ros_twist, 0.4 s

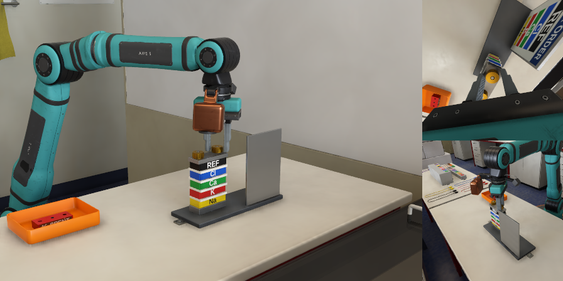R 823 -63 170, 0 0 -100, 95 31 0, 36. Camera 1418 -1216 521, -45 85 -25, 88 47 0

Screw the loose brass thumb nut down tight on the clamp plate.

twist: {linear: {x: -0.001, y: 0.001, z: 0.000}, angular: {x: 0.01, y: 0.00, z: 2.09}}
gripper: {position: 0.036}
